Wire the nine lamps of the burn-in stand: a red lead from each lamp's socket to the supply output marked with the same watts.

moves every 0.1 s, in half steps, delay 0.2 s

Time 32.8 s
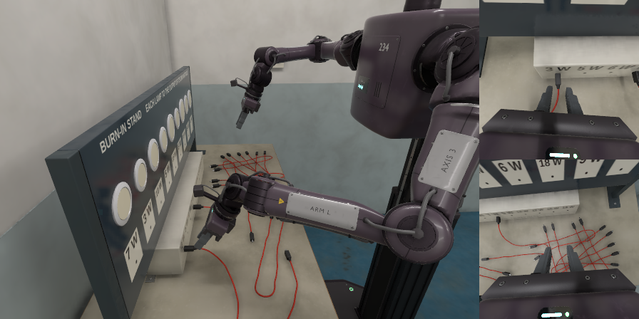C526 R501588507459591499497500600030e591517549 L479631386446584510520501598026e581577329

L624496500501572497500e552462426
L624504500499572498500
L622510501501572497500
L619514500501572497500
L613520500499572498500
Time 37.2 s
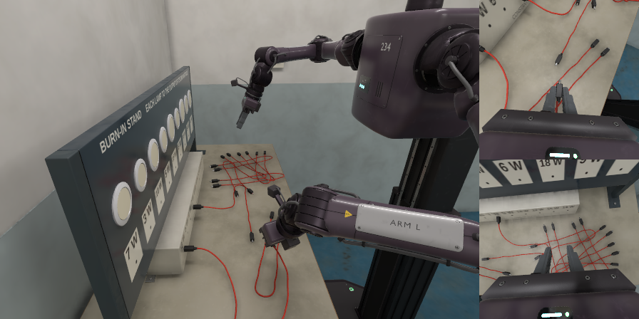C526 R501588507459591499497499600030e590517549 L517629384472584546585500553012e595563306

L385446470500430500500
L384450471500432500500
L382452472498432501500
L387458474498438501500
L397466478500448500500
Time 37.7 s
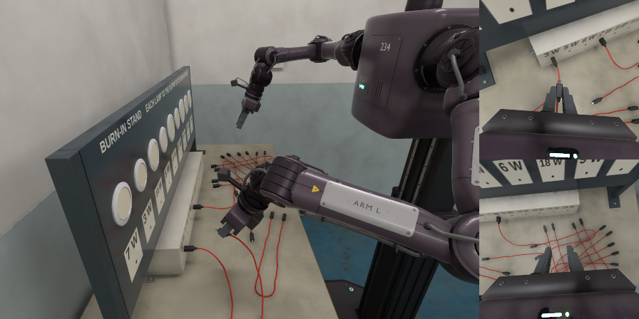C526 R501588507459591499497499600030e590517549 L484614377449584519535499594012e578570320

L418476485500462500500
L443486489498478501500
L466492492498490501500
L483496496
L493498499
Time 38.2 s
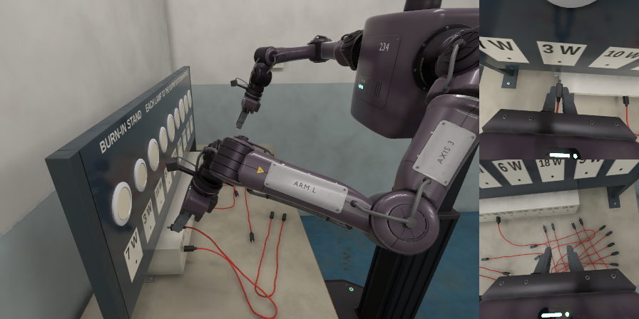C526 R501589507459591499497500600030e591517549 L461607373446584499498500600012e563568332

L499500498
hold
hold
hold
hold
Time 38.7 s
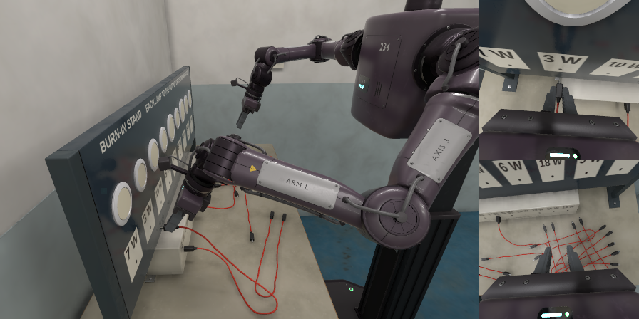C526 R501588507459591499497500600030e591517549 L459607373446584499498500600012e563568332

hold
L505500496
hold
hold
hold
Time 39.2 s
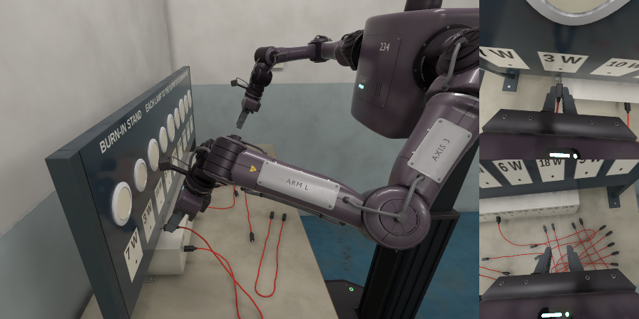C526 R501588507459591499497500600030e591517549 L459607372446584499498500600012e563568332

L490496498501498502500
L478496499
L476496499501500502500
L478496499
L477498497
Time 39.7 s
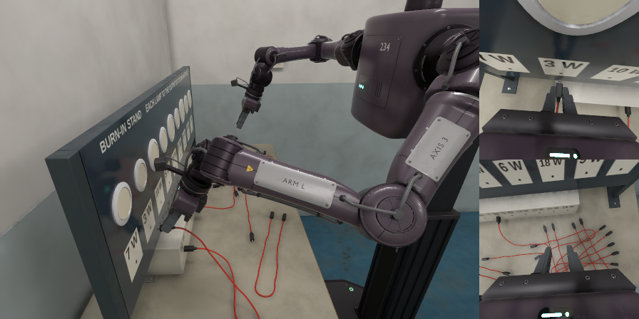C526 R501588507459591499497500600030e591517549 L455607372445584498497500600012e560567333

L477496497
L474498496
L472500496
L474500496
L483500496
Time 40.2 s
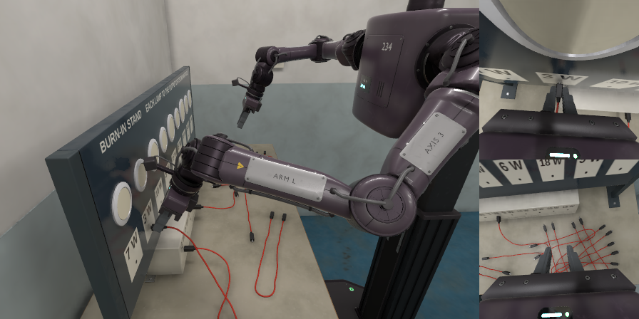C526 R502588507459591499497500600030e590517549 L451607372446584498498500600012e556564335

L492500497
L500500496
L503500497
hold
hold
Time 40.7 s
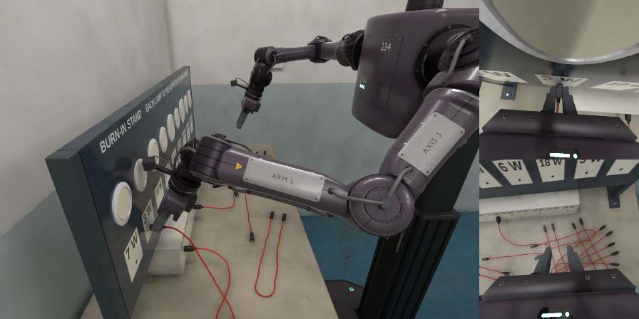C526 R500589507459591499497500600030e590517549 L451607372446584499497500600012e557565334

hold
L501500497501500502525
hold
hold
hold
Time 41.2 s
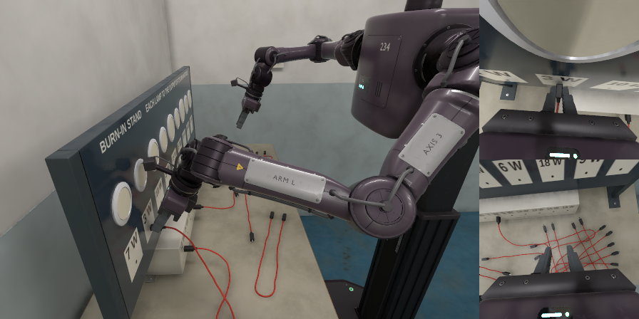C526 R501588507459591499497500600030e590517549 L451607372445583499497500600012e558565334

hold
hold
hold
hold
L506494498
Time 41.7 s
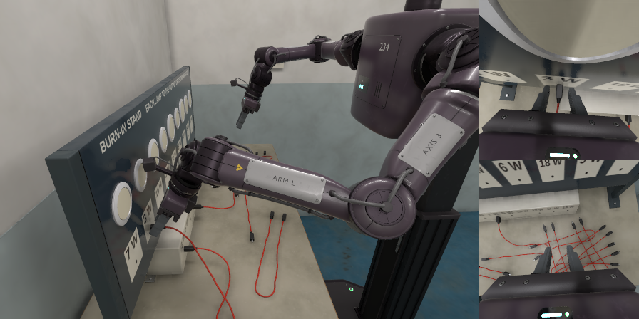C526 R501588507459591499497500600030e591517549 L451607372445583499497500600037e558565334

L522480500500496500500
L545464505499488498500
L577448518501468497500
L603442528500448500500
L615466541500436500500
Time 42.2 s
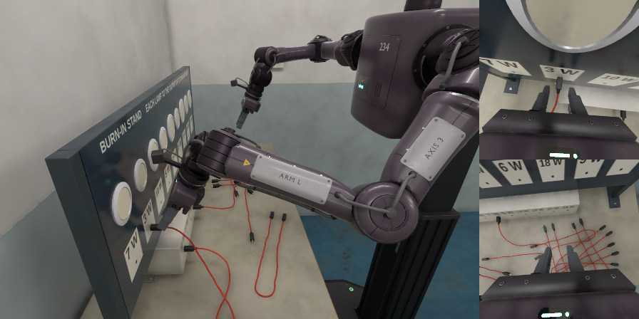C526 R501588507459591499497499600030e591517549 L460600374446584493485499599037e562570338

L616500555500430500500e545544585
L610532565499434498500
L600554567499442498500
L589572567499450498500
L582584565500458500500
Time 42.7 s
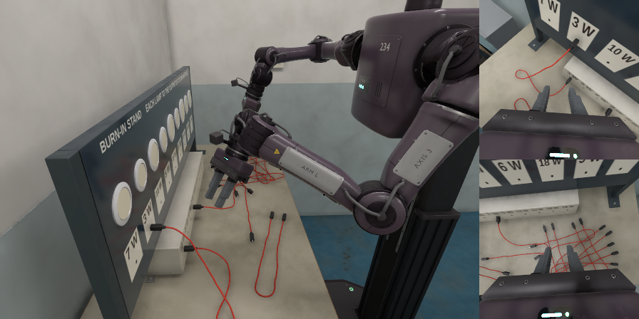C526 R501588508459591499497500600030e590517549 L490602390459584464433499574037e573582357

L575592564500466500500
L567596561500470500500
L556592555502476499500
L545586544502484499500
L529570529502490499500
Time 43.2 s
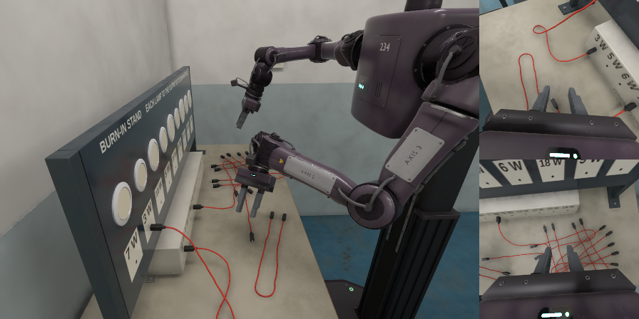C526 R501588507459591499497500600030e590517549 L509627407473583452412500548037e573582361

L517552515
L509532505
L504516500502500499500
hold
L502500499
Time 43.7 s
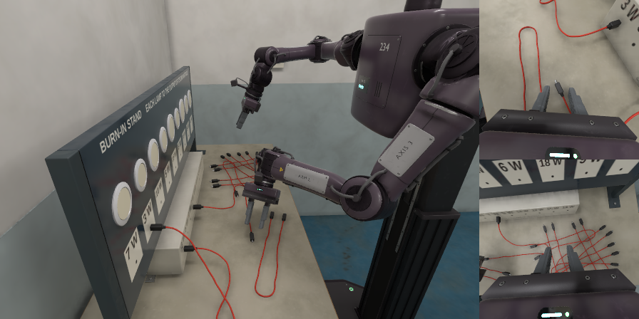C526 R501588507459591499497500600030e590517549 L513640411476584451410500544037e571581364

hold
hold
L500506494500502500500
L498516490500504500500
L497524488500504500500
L496528491500504500500
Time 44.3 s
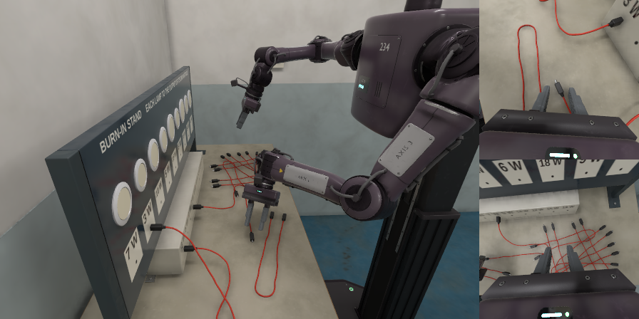C526 R501588507459591499497500600030e590517549 L512643410475584452411500546037e571581363

L499526492500504500500
L500520496
L501510497
L502504499
hold
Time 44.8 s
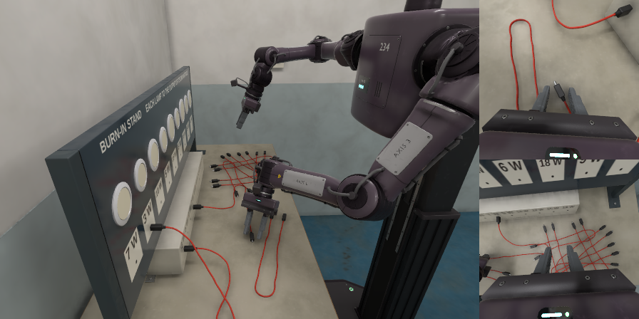C526 R501588507459591499497500600030e590517549 L512649409474584452412500547037e569580362

hold
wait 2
L501500497501500502463
hold
L503498497500500500500
L504498498
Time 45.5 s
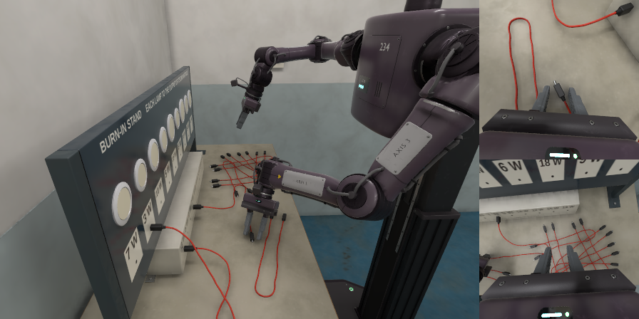C526 R501588507459591499497500600030e590517549 L511649409474584452412499547037e569580362

hold
hold
hold
hold
L501496497
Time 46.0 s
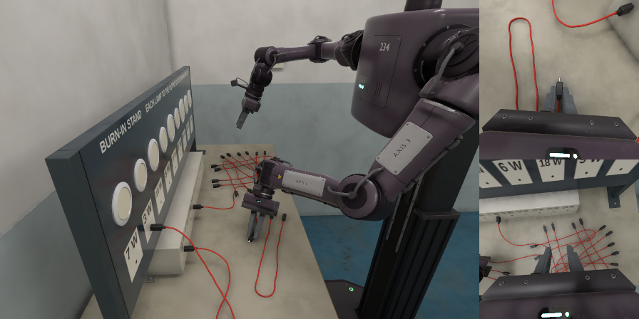C526 R501588507459591499497500600030e590517549 L512649409474584452412500547012e569580362

L500478494500502500500
L495456487500506500500
L479436461500518500500
L461424432500530500500
L445424410500540500500
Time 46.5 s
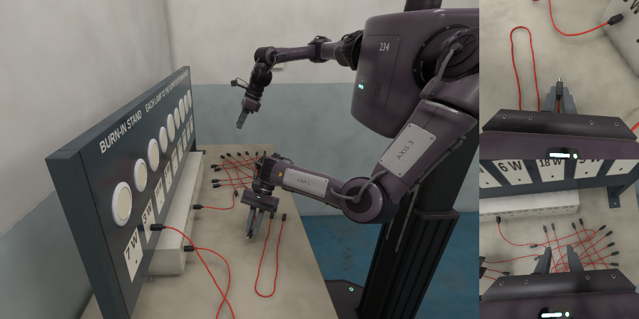C526 R501589508459591499497500600030e590517549 L508638404469584455417500556012e571580357

L438430398500546500500
L434438395498548501500
L431442397498548501500
L429446398500548500500e492456419
L429448398500548500500
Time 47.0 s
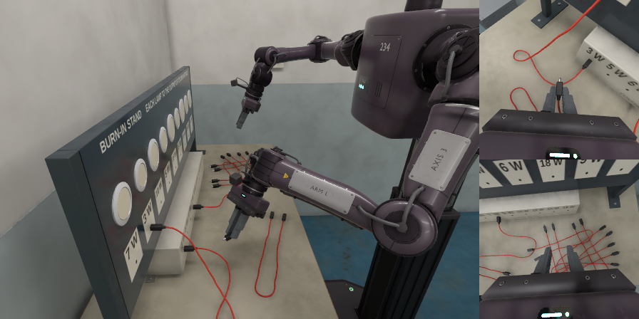C526 R501588507459591499497500600030e590517549 L492622379454584470445500584012e575576333

L426450397500548500500
L423454400500546500500
L426460412501540502500
L431468429501532502500
L446480453501522502500
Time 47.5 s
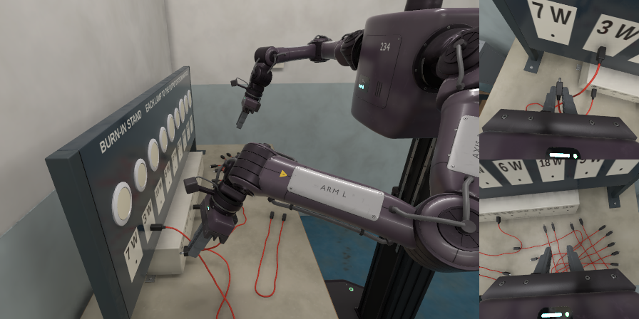C526 R501588507459591499497499600030e591517549 L469609350446584494489500599012e572559313

L462490477500512500500
L479496491500504500500
L490496498
L497498499
hold
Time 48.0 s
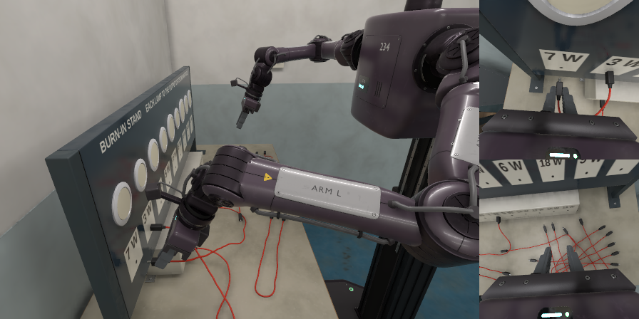C526 R501588507459591499497500600030e591517549 L460607346445584499497500600012e568556312

hold
hold
hold
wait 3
L496500500
L487500501
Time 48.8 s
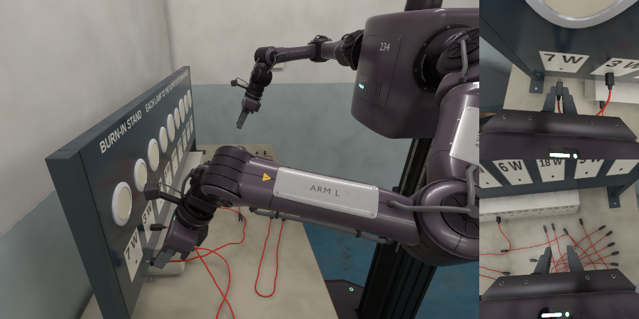C526 R501588507459591499497500600030e591517549 L460607346445584498497500600012e567556312

L480498500
L478498500
L478498499
L477498497
L478498499
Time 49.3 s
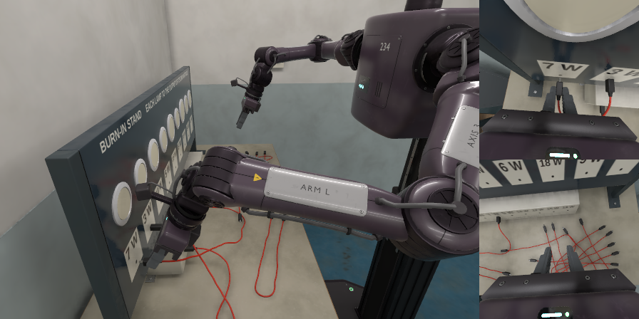C526 R501588507459591499497500600030e591517549 L455607346445584498497500600012e563555315

L475498497
L475498497
L486498497
L495498498
L504498498
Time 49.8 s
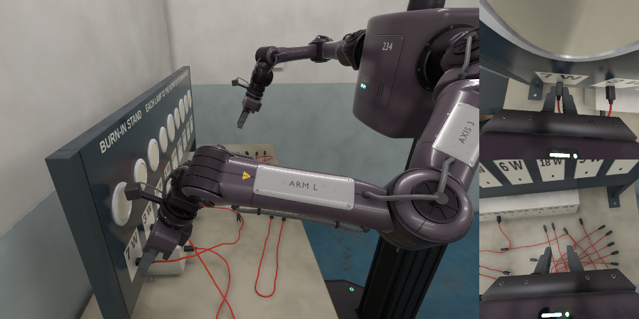C526 R501588507459591499497500600030e590517549 L453607346447585498498500600012e560555318

L504498498
L504498500
hold
L502498499500500500500
hold
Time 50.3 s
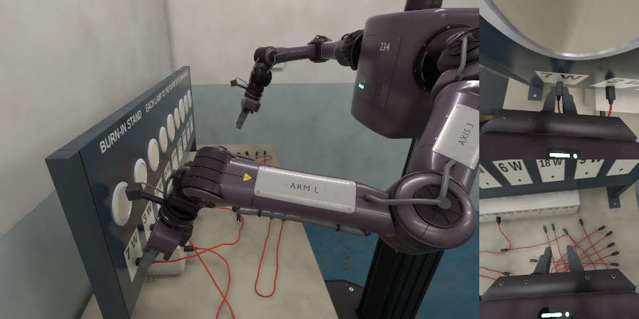C526 R501588507459591499497499600030e591517549 L453607346446584498497500600012e562555317

hold
R509516485500496500496 L502498499500500500518
R517536469498488501500
R526558452499466503500
R534572440499444503500
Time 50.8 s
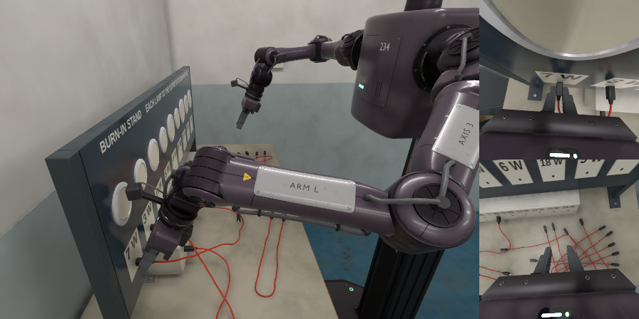C526 R502592504459591497493500600030e591517549 L453607346446584498497500600014e561555317

R535574438498434505500
R531568444496430506500 L504500500
R527566450496426506500
R527566450496426506500 L506496498
R527568452493428505500 L519482499
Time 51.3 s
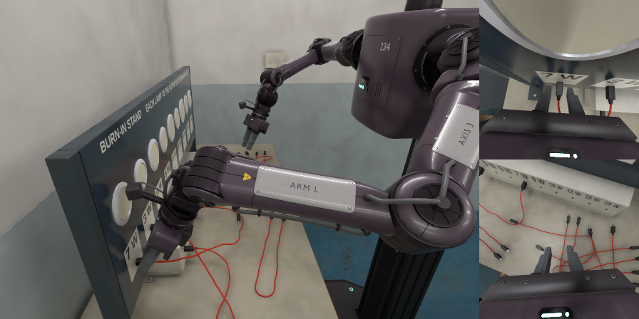C526 R510610490464590474443500582028e591520549 L453607346446584498497500600030e562555317

R526572452492430506500 L538468497e511490480
R525576457492438506500 L566454492500500496500
R522574465491450504500 L587446485500500489500
R514562477493468503500 L599452473501500487500e529474460
R506546489496486502500 L603464466501500487500e539450443
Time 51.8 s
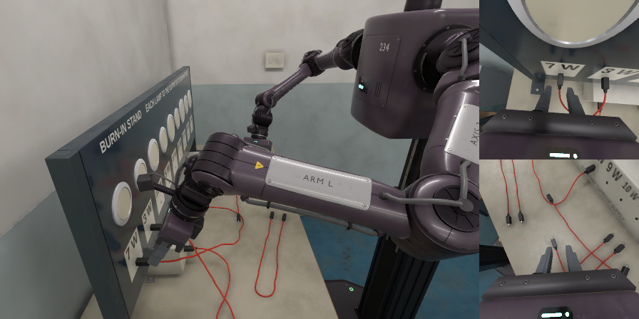C526 R516631478484586451405501531026e582535544 L464599345448585498497500600030e567553310

R503528497 L605474460501500487500e550430433
R504514498 L604478458502500488500e559418434
R504506500501500502500 L598482459501500491500e565414442
R503502501 L589486463501500493500e565422458
R501500502500500500500 L570490471e558442473
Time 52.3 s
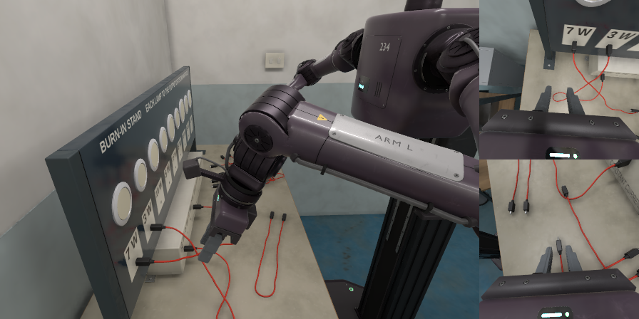C526 R517641475489584447402500521026e580540542 L493591334457590498497501600030e583534293

R500498500 L552494478501500497500e547460482
L533494486
L520496491
hold
hold
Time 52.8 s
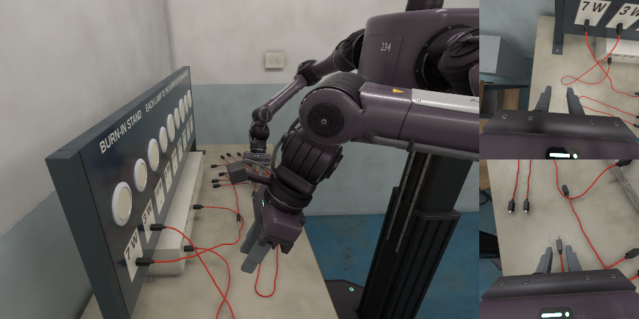C526 R517641475489584447402500521026e580540542 L505589329459591499497500600030e595522288

hold
hold
hold
R503500503 L503498501
hold
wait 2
